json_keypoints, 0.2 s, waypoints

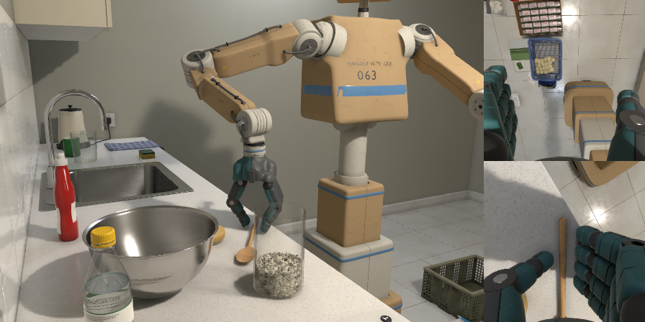R 229 -525 28, 1 3 -100, 55 84 3, 31, tips 0 -30 180, 43 27 183, 14 27 183, -14 27 183, -43 27 183. L 653 241 101, 0 0 -100, 0 -100 0, 156, tips 0 97 180, 43 -93 183, 14 -93 183, -14 -93 183, -43 -93 183. Camera 1159 -1004 425, -88 41 -22, 43 90 0
{"right": {"points": [228.4, -528.0, 148.1, 215.2, -546.1, 27.5, 243.3, -503.1, 28.9], "thumb": [0.0, -30.2, 180.4], "index": [42.7, 26.9, 183.3], "middle": [14.2, 26.9, 183.3], "ring": [-14.2, 26.9, 183.3], "little": [-42.7, 26.9, 183.3]}, "left": {"points": [653.3, 241.0, 220.8, 653.0, 153.0, 100.6, 653.0, 329.4, 101.0], "thumb": [0.0, 96.6, 180.2], "index": [42.7, -93.4, 183.4], "middle": [14.2, -93.4, 183.4], "ring": [-14.2, -93.4, 183.4], "little": [-42.7, -93.4, 183.4]}}

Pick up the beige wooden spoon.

{"right": {"points": [229.6, -521.5, 148.0, 218.9, -534.6, 27.3, 243.1, -499.7, 28.8], "thumb": [0.0, -25.2, 180.4], "index": [42.7, 21.9, 183.3], "middle": [14.2, 21.9, 183.3], "ring": [-14.2, 21.9, 183.3], "little": [-42.7, 21.9, 183.3]}, "left": {"points": [653.1, 241.2, 220.7, 653.0, 153.1, 100.6, 652.9, 329.5, 100.7]}}
